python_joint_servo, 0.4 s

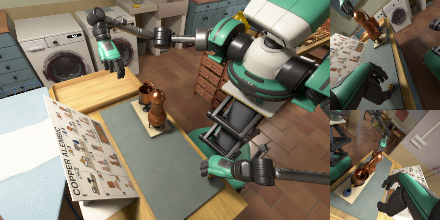R joints 83 58 -34 64 101 -110 -70, 540 -413 251, -1 2 -100, 17 99 2, 40, tips 15 20 124, 24 74 126, 7 74 125, -10 40 66, -22 39 60. L joints 84 61 -83 111 100 -53 -38, 470 124 55, -1 0 -100, -17 99 0, 29, tips 15 -25 124, 21 -69 125, 4 -69 125, -13 -69 122, -27 -71 109. Torso joints 157. Camera 818 180 694, -48 -49 -73, -75 66 5
right.servo_j([1.446, 1.011, -0.598, 1.112, 1.770, -1.915, -1.224])
right.gripper.move(0.040)
right.move_thumb(0.015, 0.020, 0.124)
right.move_index(0.024, 0.074, 0.126)
right.move_middle(0.007, 0.074, 0.125)
right.move_ring(-0.010, 0.040, 0.066)
right.move_little(-0.022, 0.039, 0.060)
left.servo_j([1.460, 1.060, -1.443, 1.935, 1.740, -0.924, -0.672])
left.gripper.move(0.029)
left.move_thumb(0.015, -0.025, 0.124)
left.move_index(0.021, -0.069, 0.125)
left.move_middle(0.004, -0.069, 0.125)
left.move_ring(-0.013, -0.069, 0.122)
left.move_little(-0.027, -0.071, 0.109)
torso.move(0.157)

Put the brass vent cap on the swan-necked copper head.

right.move_little(-0.021, 0.039, 0.060)
left.servo_j([1.459, 1.058, -1.444, 1.933, 1.737, -0.922, -0.672])
